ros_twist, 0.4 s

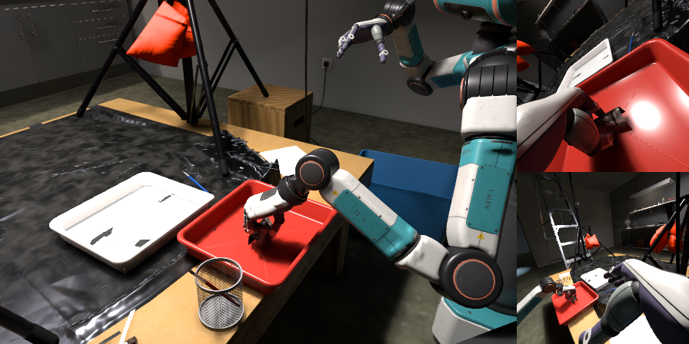R 479 -19 349, -27 72 -64, 83 51 22, 93, tips 15 -10 122, 21 103 119, 4 105 123, -13 105 119, -28 101 98. L 516 439 27, 4 2 -100, -94 -33 -4, 4, tips 14 -31 122, 21 -64 123, 6 -36 87, -8 -31 78, -18 -33 70. Camera 158 1019 558, 47 -74 -48, -85 -53 0

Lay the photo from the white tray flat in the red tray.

right_twist: {linear: {x: 0.000, y: 0.000, z: 0.000}, angular: {x: 0.00, y: 0.00, z: 0.00}}
right_gripper: {position: 0.093}
right_thumb: {thumb_x: 0.000, thumb_y: 0.000, thumb_z: 0.000}
right_index: {index_x: 0.000, index_y: 0.000, index_z: 0.000}
right_middle: {middle_x: 0.000, middle_y: 0.000, middle_z: 0.000}
right_ring: {ring_x: 0.000, ring_y: 0.000, ring_z: 0.000}
right_little: {little_x: 0.000, little_y: 0.000, little_z: 0.000}
left_twist: {linear: {x: 0.000, y: 0.001, z: -0.002}, angular: {x: 0.00, y: 0.00, z: 0.00}}
left_gripper: {position: 0.010}
left_thumb: {thumb_x: -0.001, thumb_y: 0.026, thumb_z: 0.001}
left_index: {index_x: -0.002, index_y: -0.019, index_z: 0.003}
left_middle: {middle_x: 0.000, middle_y: 0.000, middle_z: 0.000}
left_ring: {ring_x: 0.000, ring_y: 0.000, ring_z: 0.000}
left_little: {little_x: 0.000, little_y: 0.000, little_z: 0.000}
